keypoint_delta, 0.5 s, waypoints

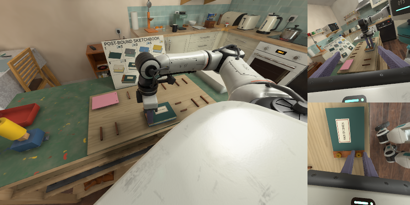R -19 399 284, 0 100 0, 15 0 -99, 27. L -399 209 45, 74 7 67, 63 27 -73, 128. Base. Head -45 46. Camera 460, 0 72 69, 100 0 0

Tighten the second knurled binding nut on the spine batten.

R500500500507499474495499526 L500500500500500500500500500 B500500500 E501500
